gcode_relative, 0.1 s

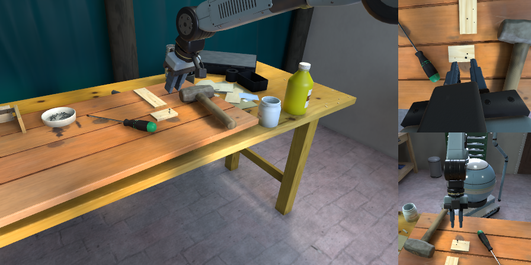R 740 771 113, 26 35 -90, 79 -61 -1, 23. Camera -46 594 437, 85 10 -52, 13 -99 4

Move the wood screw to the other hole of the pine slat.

G91 G1 X3.5 Y3.3 Z-9.8
